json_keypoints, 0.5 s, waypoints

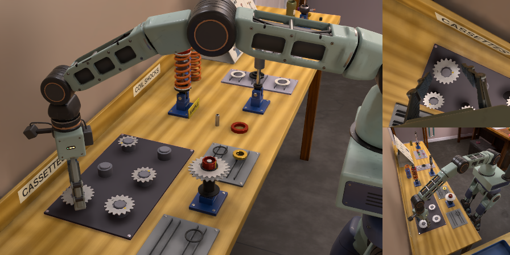R 685 160 39, 0 -1 -100, 63 -77 1, 90. Base. Camera 68 949 806, 32 -79 -53, -93 -38 0
{"arm": {"points": [684.9, 160.8, 159.1, 650.7, 202.5, 38.8, 719.9, 117.7, 39.5]}, "base": [0.0, 0.0, 0.000]}

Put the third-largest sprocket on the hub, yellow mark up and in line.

{"arm": {"points": [684.8, 160.6, 159.0, 655.8, 196.1, 38.7, 714.8, 123.9, 39.3]}, "base": [0.0, -0.1, 0.000]}
